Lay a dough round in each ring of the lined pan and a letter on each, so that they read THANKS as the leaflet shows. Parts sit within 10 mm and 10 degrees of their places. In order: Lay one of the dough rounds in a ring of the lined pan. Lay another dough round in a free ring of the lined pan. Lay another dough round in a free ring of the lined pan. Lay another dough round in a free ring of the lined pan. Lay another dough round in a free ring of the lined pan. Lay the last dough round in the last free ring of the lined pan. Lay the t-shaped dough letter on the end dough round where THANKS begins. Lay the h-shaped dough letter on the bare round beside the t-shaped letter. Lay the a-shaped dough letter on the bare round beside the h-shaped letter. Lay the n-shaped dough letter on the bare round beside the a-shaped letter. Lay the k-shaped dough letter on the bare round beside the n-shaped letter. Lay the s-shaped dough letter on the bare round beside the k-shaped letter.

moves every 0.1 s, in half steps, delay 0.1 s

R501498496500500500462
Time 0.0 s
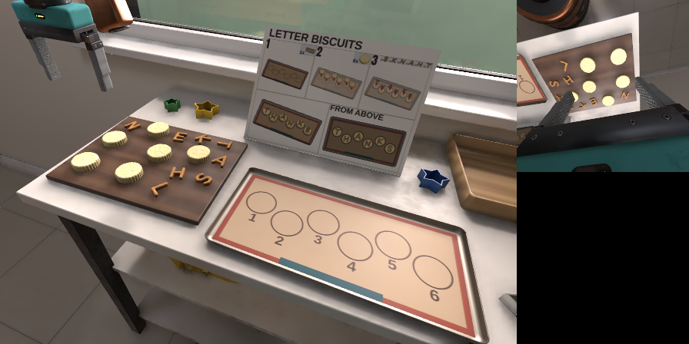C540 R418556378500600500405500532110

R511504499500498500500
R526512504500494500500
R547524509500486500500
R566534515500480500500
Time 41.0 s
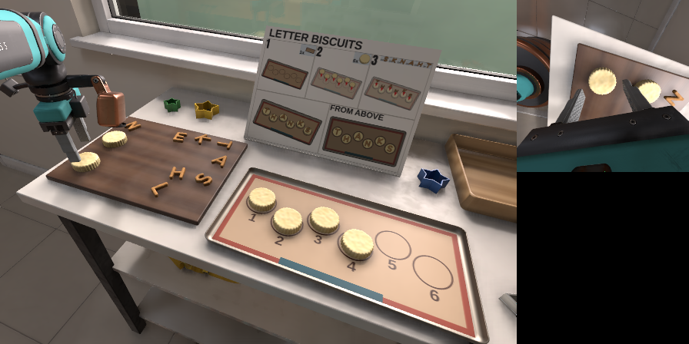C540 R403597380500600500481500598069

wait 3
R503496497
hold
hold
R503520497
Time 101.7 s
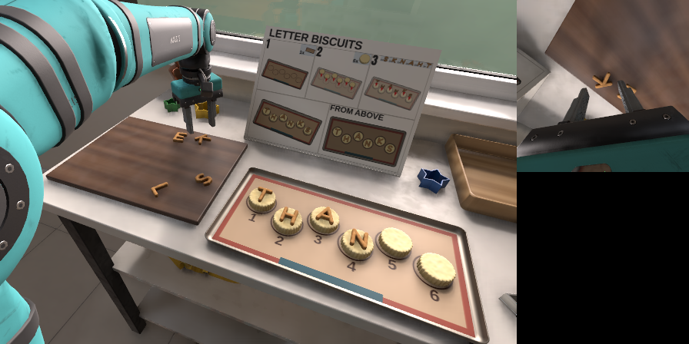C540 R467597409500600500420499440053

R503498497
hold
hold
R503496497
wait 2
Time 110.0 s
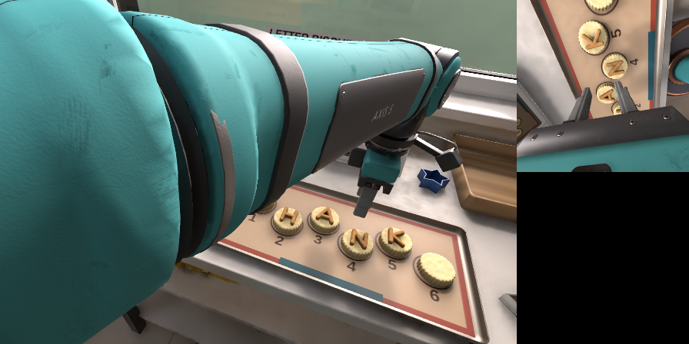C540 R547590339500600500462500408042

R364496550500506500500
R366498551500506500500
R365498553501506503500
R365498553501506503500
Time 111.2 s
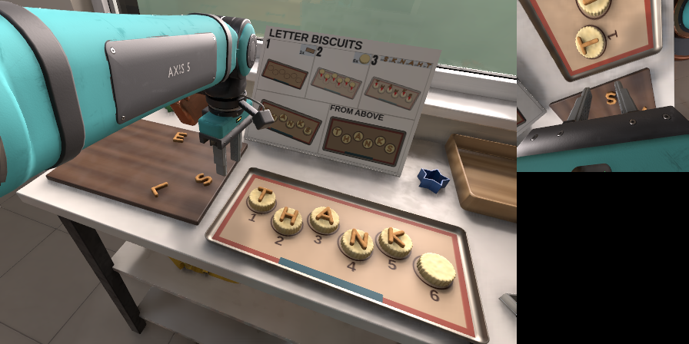C540 R486591363501600500453500412042

R424532528
R448532519502504501500
R469524511
hold
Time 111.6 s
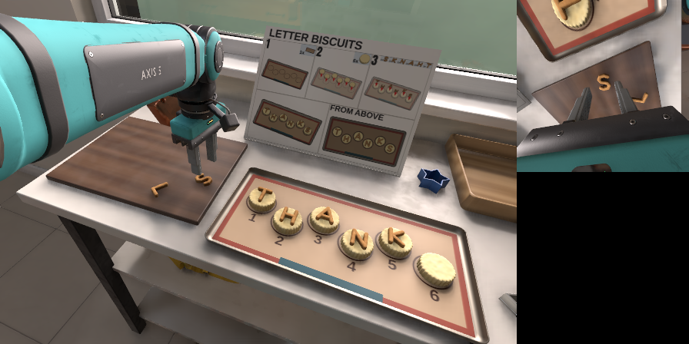C540 R474596368500600500451500413042

hold
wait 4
R501498498
R503498497
hold
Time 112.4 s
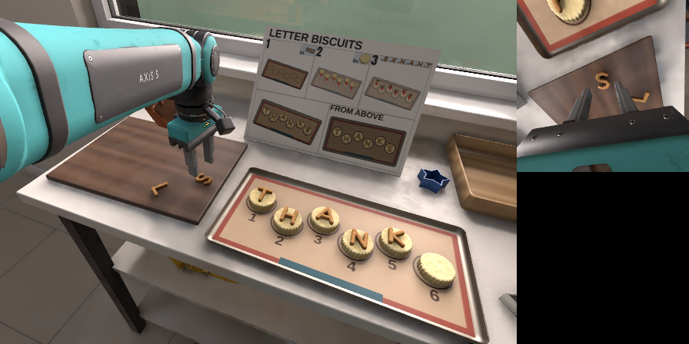C540 R473597369500600500450500413042

hold
hold
hold
R501520498
R501542498
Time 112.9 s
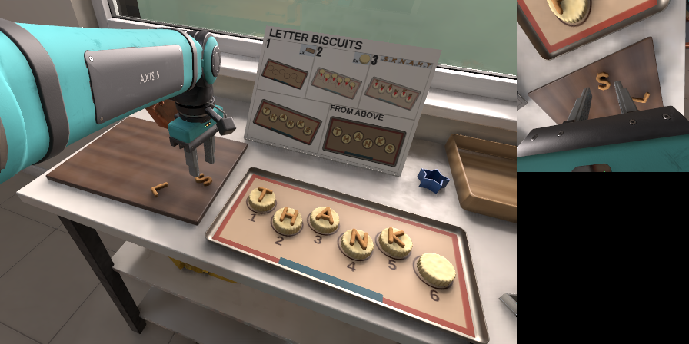C540 R473597368500600500450500413042

R501552498
R501546498
R501528498
hold
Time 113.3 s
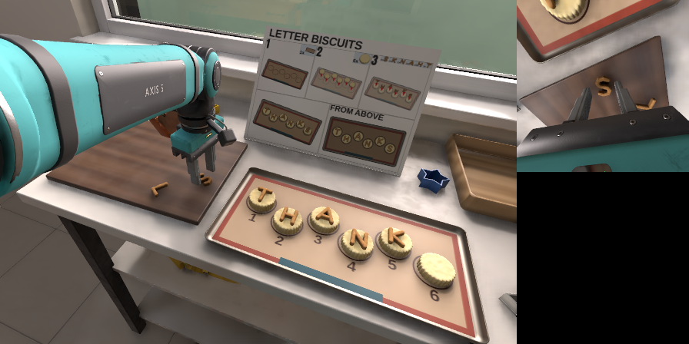C540 R473604368500600500450500413042

hold
R499498497500500500481
R499498497
hold
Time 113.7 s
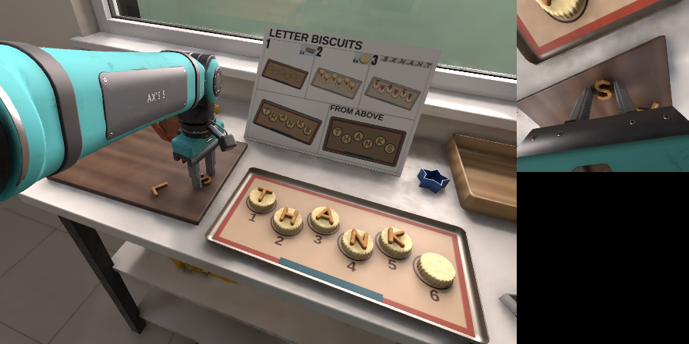C540 R473606368500600500450500413028

hold
hold
R501498498500500500496
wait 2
R501478498
R503458497
R513436492502502501500
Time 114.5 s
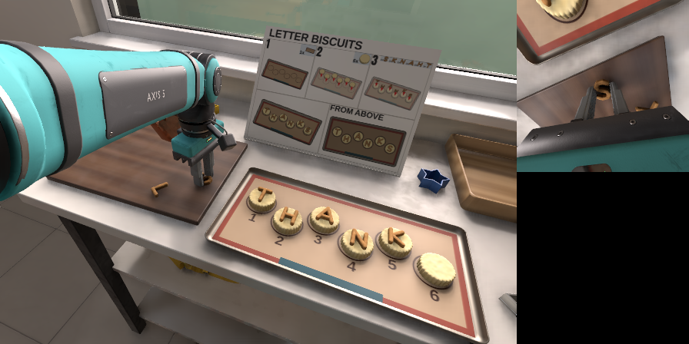C540 R473605368500600500450500413026

R526430485500504500500
R536438480500508500500
R540452480500510500500
R530470485500510500500
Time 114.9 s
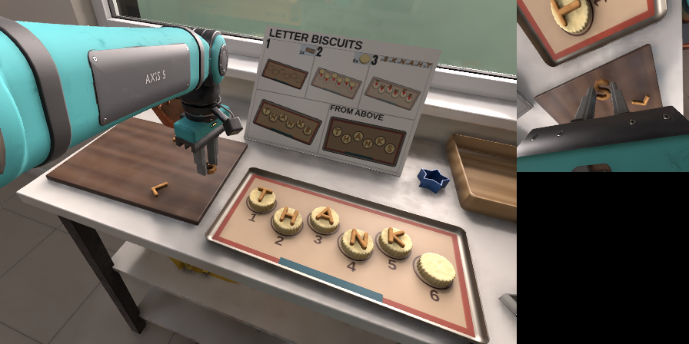C540 R477595367500600500448500414026

hold
hold
hold
hold
R516492489500506500500
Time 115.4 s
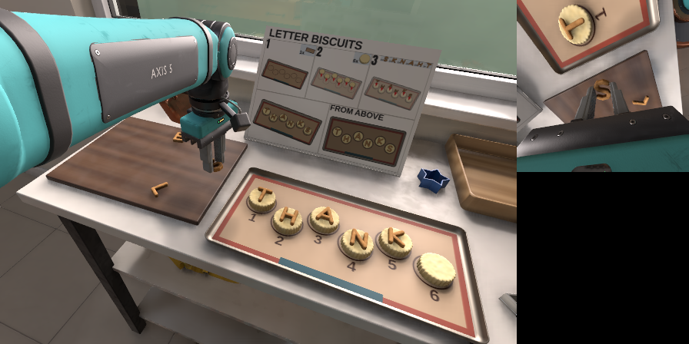C540 R480593365500600500445500416026

R536486480500514500500
R564482466500526500500
R585482458500534500500
R605486448500542500500
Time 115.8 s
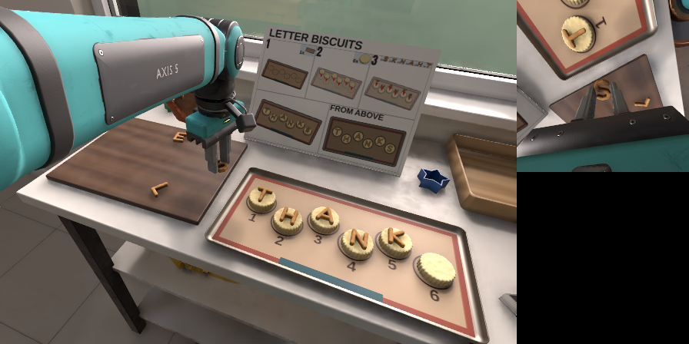C540 R484591363500600500440500420026

R618488442500544500500
R626492438501544498500
R631496435499544497500
R631498435499544497500
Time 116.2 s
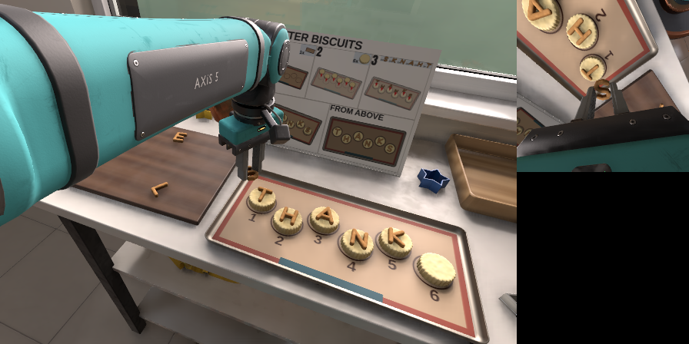C540 R501590355499600501424499435026

R632498436499546497500
R631498435499546497500
R631498435499546497500
R631498434499544497500
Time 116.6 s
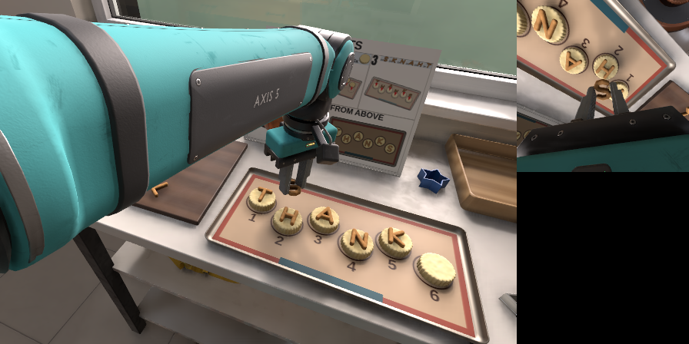C540 R522589345499600501410499456026

R633500434499544497500
R631500434498544499500
R631500435498546499500
R631500435498546499500
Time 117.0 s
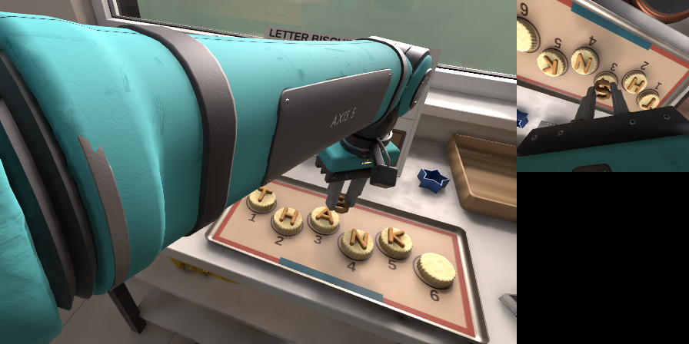C540 R542590335499600500402499478026

R628502437499546497500
R623506439499544497500
R615510443499544497500
R605518448499544497500
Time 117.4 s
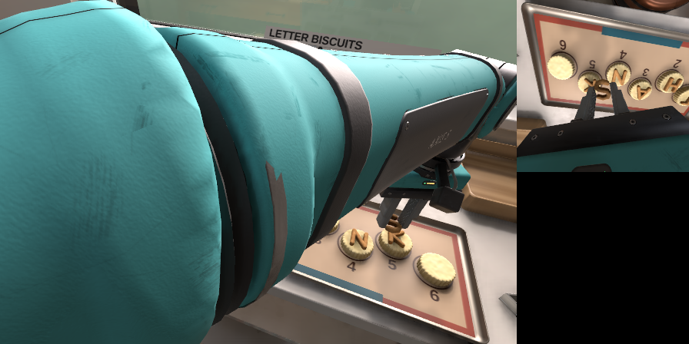C540 R562590325499600500400499503026

R593524455501544498500
R571536464501540498500
R551544473501534498500
R530550485498522499500
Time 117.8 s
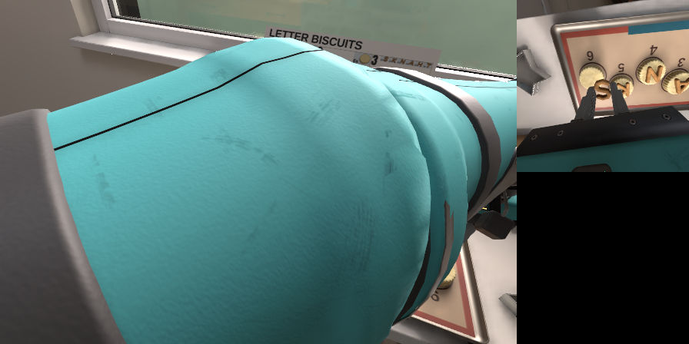C540 R578594318499600501404499527026

R513548492
R503542497
R501534498500500500515
R499520497501500498514
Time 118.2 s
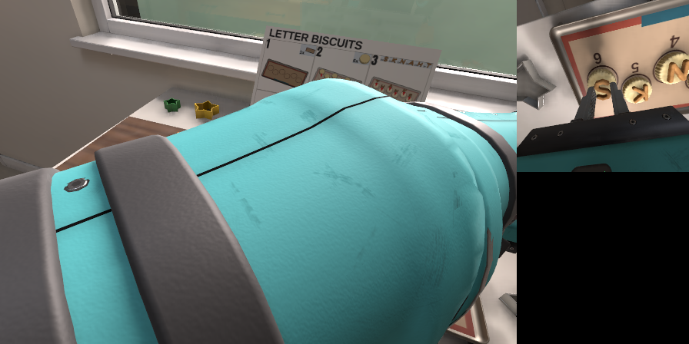C540 R582601316499600500407500536026

hold
hold
hold
hold
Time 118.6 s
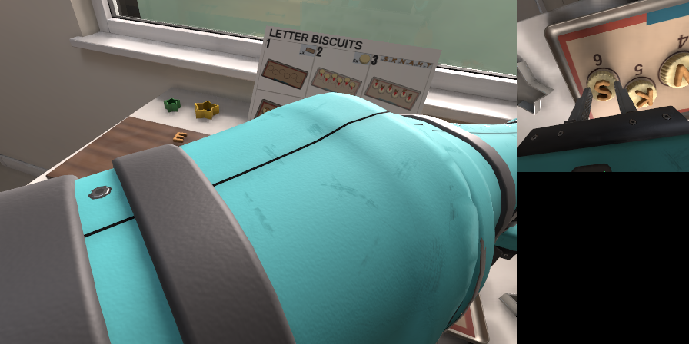C540 R582604316500600500407500536040

hold
hold
R496496501
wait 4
R496480499
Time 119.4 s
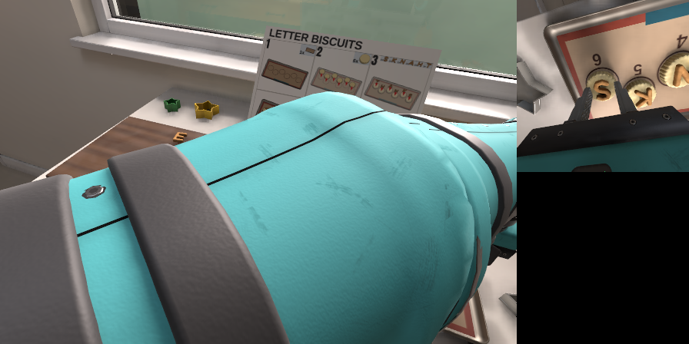C540 R582604316500600500407500536040

R496460499
R495432496
R491412495500500500540
R483394488500500500540
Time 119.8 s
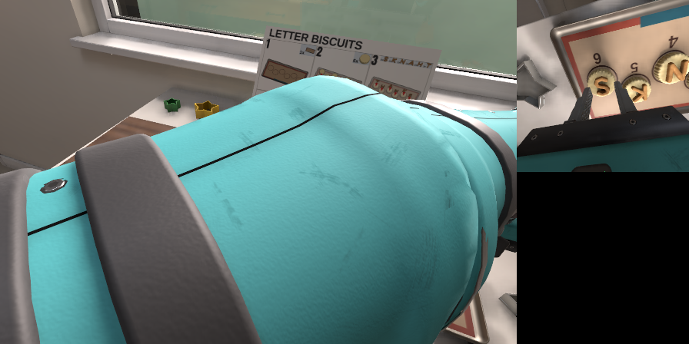C540 R581598316500600500407500536040

R472384482500500500540
R458382474500500500540
R450386467500500500524
R445402463
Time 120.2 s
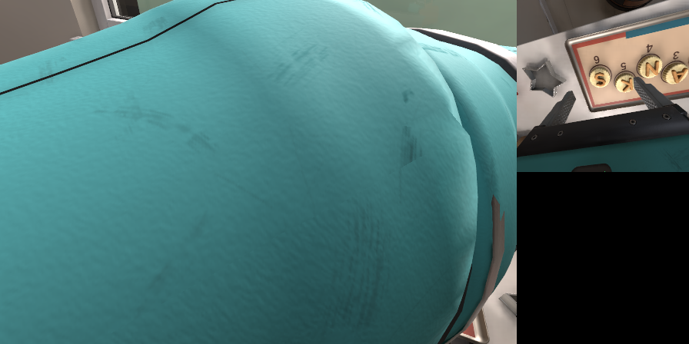C540 R577581313500600500407500536110

R445418463
R451438469
R458454474
R472472482
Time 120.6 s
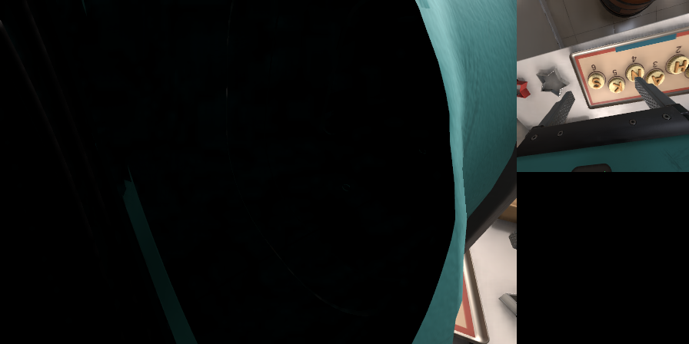C540 R570570309500600500407500536110

hold
R493494496
hold
hold
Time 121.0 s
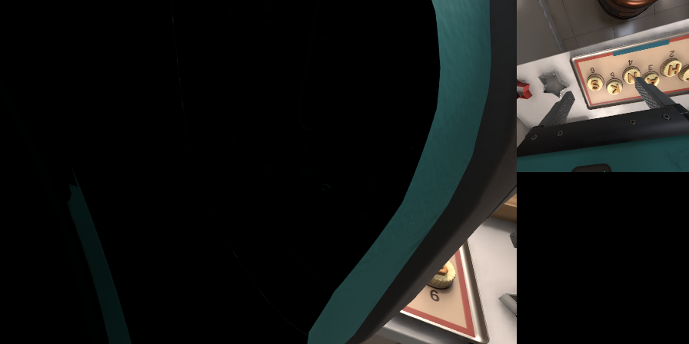C540 R567567307500600500407500536110

hold
hold
hold
hold
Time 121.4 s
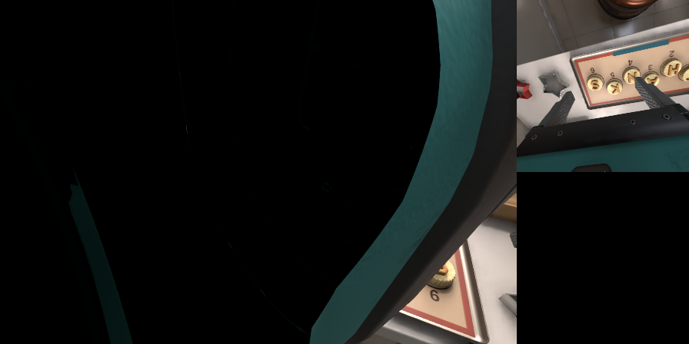C540 R567567307500600500407500536110

hold
